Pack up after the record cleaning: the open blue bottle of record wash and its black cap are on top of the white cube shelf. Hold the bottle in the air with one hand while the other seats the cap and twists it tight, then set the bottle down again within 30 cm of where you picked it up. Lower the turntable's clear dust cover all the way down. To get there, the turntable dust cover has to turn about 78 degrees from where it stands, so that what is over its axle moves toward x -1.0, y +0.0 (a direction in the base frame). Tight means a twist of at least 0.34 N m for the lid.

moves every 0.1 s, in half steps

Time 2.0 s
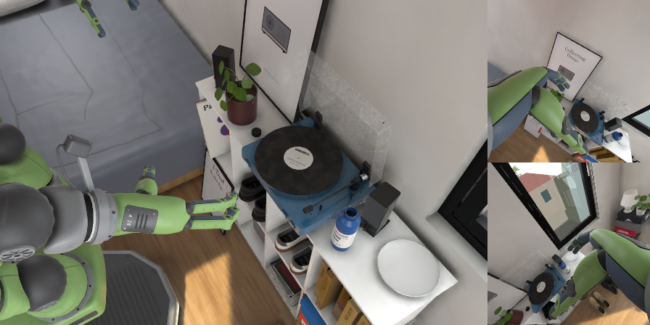C552 R472624339524562574592511462118t515472641i523610644m506610644e350628288 L421630465571563468463495407118t515527641i523390644m506390644e281624472

Rt500501500 Lm500501500
R502502501t500506502i500494500m500494500 L502502501t500495502i500506500m500506500
R504506502t500509502i500489500m500489500 L505506504t500489502i500512500m500512500
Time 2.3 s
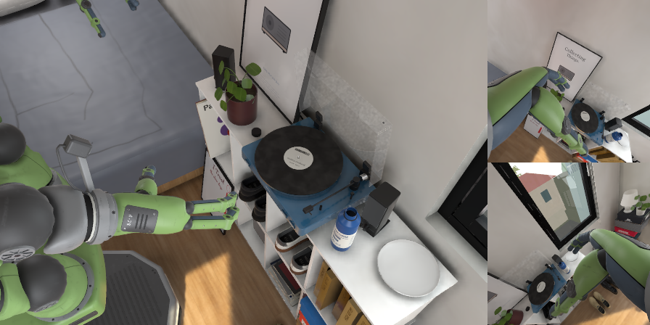C552 R472624339524562574592511462118t515475642i523609644m506609644e350628288 L421630465571563468463495407118t515527641i523391644m506392644e281624472

R514522504503500499500t500509503i500497501m500498500 L516520509503502503500t500489502i500512500m500512500
R527542508506500496500t500521503i499490501m500496500 L528540515506506507500t500492503i500512500m500512500
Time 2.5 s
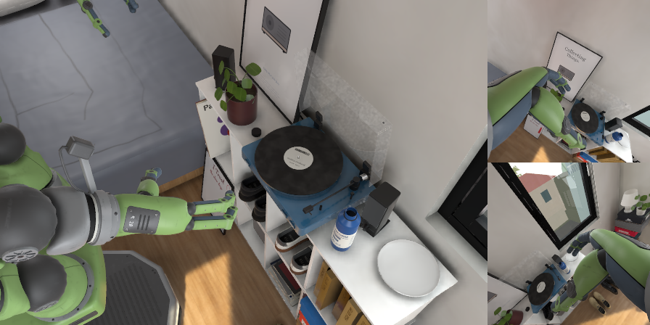C552 R473625339524562575592511462107t515481643i523602644m506603644e350628288 L421631466570564469463495407102t515517643i523401644m506401644e281624472

R542566513509500495500t500502500i500500499m500499500 L545562523508508512500t500490500i500512500m500512500
R553584518510498493500t500508501i500491500m500493500 L557578529509510515500t500492499i500512500m500512500
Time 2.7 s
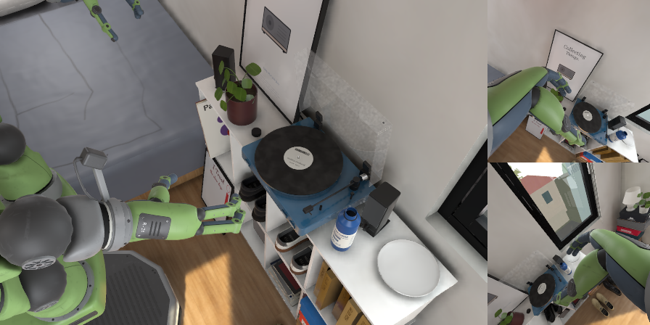C552 R476631341525560576592510462094t515492645i523598645m506602644e350628287 L425637467567567468461496408090t515514645i523408644m506408644e284623472

R562598519510498493500t500491497i501501499m500498500 L566588535510512516500i500512500m500512500
R564604518511500494500t500502500i500495500m500497500 L569594536512512517500t500495500i500505500m500505500
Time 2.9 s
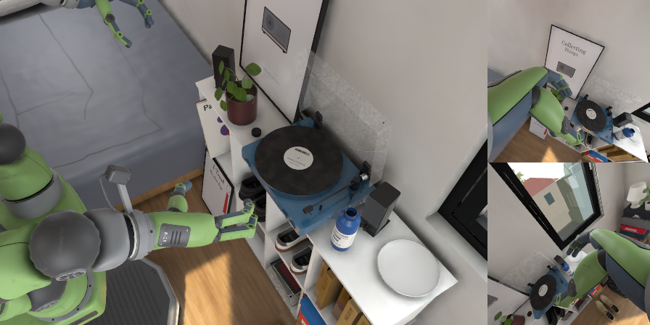C552 R482639343525557578592509463093t515489645i523596644m506599644e353628286 L430645470562571468458496409079t515510646i523416644m506416644e289621472

R564604518512500492500t500493498i500503499m500501500 L569596536512512517500t500492499i500505500m500505500
R563602520512500492500i500503500 L569596536512512517500t500491500i500503500m500503500
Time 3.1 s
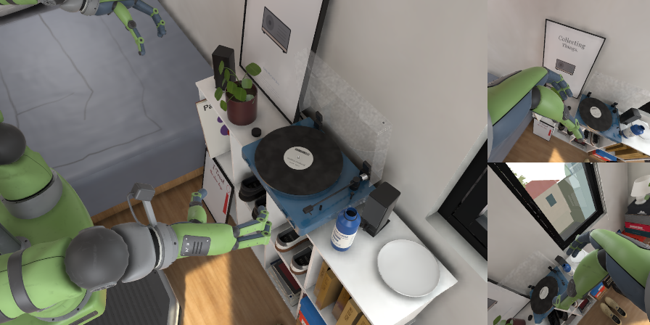C552 R488648344526553580593509464095t515487644i523596644m506599644e357628285 L437654474557576469454498411072t515506644i523419644m506418644e296619472

R563602520512500492500m500501500 L567596535512512517500t500493501i500503500m500503500
R563602520512500492500 L567594535512512517500t500497500
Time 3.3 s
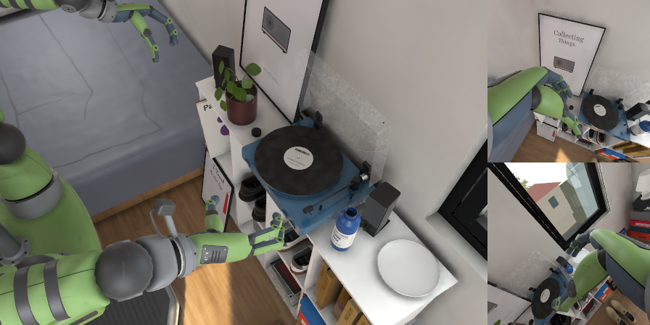C552 R494657346527549583593508464102t515483643i523599644m506600644e363628282 L443663477552580469451498413066t515502645i523421644m506421644e304617472

R562598519511500494500 L564590534511510514500t500497500
R556588517510500493500 L559582529509510513500t500501500i500501500
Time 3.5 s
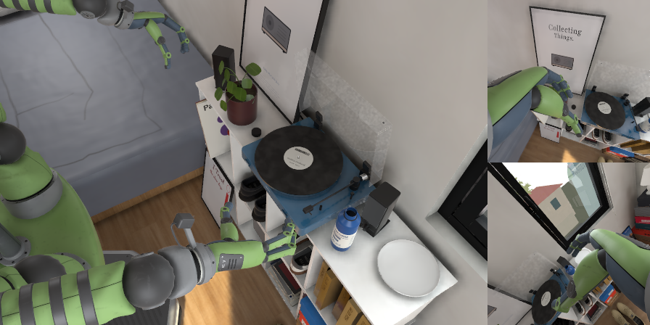C552 R500667348528546585593508465102t515483643i523600644m506600644e370630279 L449671480546584470448499415064t515500645i523421644m506421644e313616472

R551582514510500493500 L553576529509508513500t500495501i500504499m500502499
R547578513510500493500 L552572526510508511500t500499500i500501500m500501500
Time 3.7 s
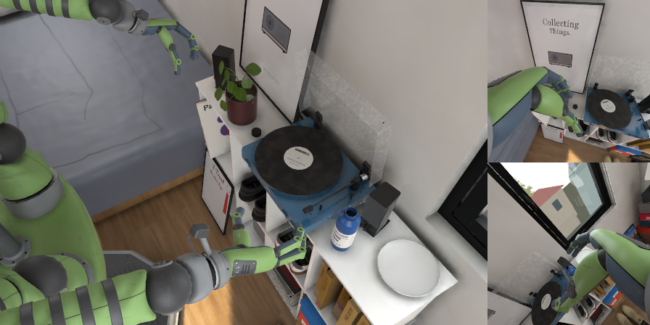C552 R505674350529542586594507465102t515483643i523600644m506600644e377632276 L454679483542586471445499416062t515499645i523423644m506422644e320616472

R546578515509500495500 L551572528510508511500t500493501i500503499m500502499
R548578515507500494500 L552574526510510511500t499500500i500498501m500499501
